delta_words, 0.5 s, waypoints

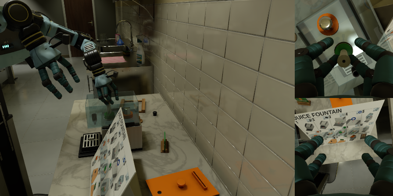R -239 214 629, 46 89 3, 5 1 -100, 69, tips 19 -42 131, 19 43 131, -19 43 131, -19 -43 131. L -179 414 994, 34 93 -12, -33 0 -94, 34, tips 18 26 131, 19 -25 131, -19 -15 133, -19 15 133. Base. Camera 1423, 0 38 93, 100 1 0

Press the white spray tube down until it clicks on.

R right 0 tipaway 0 close 1t500500500i500500500m500501500r500500500 L right 1 down 2 away 1 tipaway 0 open 11t500507500i500493500m500490500r500509500 B500500500
